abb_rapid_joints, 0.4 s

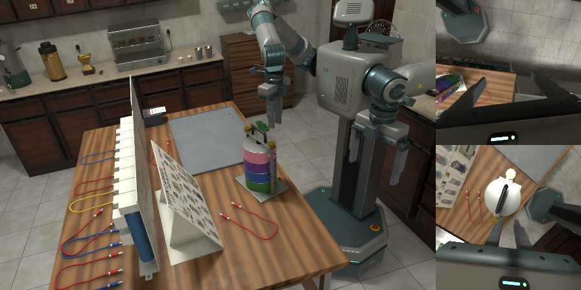R joints 134 -4 -121 80 -38 73 140, 557 111 314, 0 0 -100, -97 -23 0, 31. L joints -19 123 22 100 121 -84 21, 506 502 305, 0 0 -100, 0 100 0, 128. Torso joints 688. Base. Camera 1219 963 915, -37 -76 -53, -86 49 -11
T_ROB_R: MoveAbsJ [134.5,-4.4,-120.8,80.0,-37.9,73.0,139.9], vmax, fine, tool0;
T_ROB_R: g_MoveTo 31.1;
T_ROB_L: MoveAbsJ [-18.6,123.1,21.8,100.4,120.7,-84.5,20.7], vmax, fine, tool0;
T_ROB_L: g_MoveTo 128.0;
Set_torso [688.4];
Set_base [0.0,0.0,0.0];

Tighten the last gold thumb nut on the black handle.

T_ROB_R: MoveAbsJ [137.5,-1.1,-120.7,88.5,-37.4,70.1,142.5], vmax, fine, tool0;
T_ROB_L: MoveAbsJ [-18.7,123.1,21.8,100.3,120.7,-84.4,20.6], vmax, fine, tool0;
Set_base [0.1,-0.2,0.0];
